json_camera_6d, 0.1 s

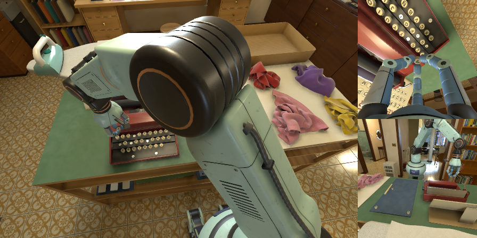R -238 36 631, 0 50 87, -90 38 -22, 13, tips 0 -14 147, 13 7 147, -13 8 147. Base. Head -8 56. Camera 1515, 0 -56 -83
{"arm": {"position": [-0.238, 0.036, 0.631], "rotation": [0.435, 0.779, -0.452, -0.901, 0.377, -0.216], "gripper": 0.013, "thumb": [0.000, -0.014, 0.147], "index": [0.013, 0.007, 0.147], "middle": [-0.013, 0.008, 0.147]}, "base": [0.000, 0.000, 0.000], "head": [-0.138, 0.980]}

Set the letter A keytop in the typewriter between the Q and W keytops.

{"arm": {"position": [-0.254, 0.065, 0.646], "rotation": [0.580, 0.705, -0.408, -0.814, 0.502, -0.292], "gripper": 0.000, "thumb": [0.000, -0.012, 0.146], "index": [0.010, 0.005, 0.146], "middle": [-0.010, 0.007, 0.146]}, "base": [0.000, 0.000, 0.000], "head": [-0.138, 0.978]}
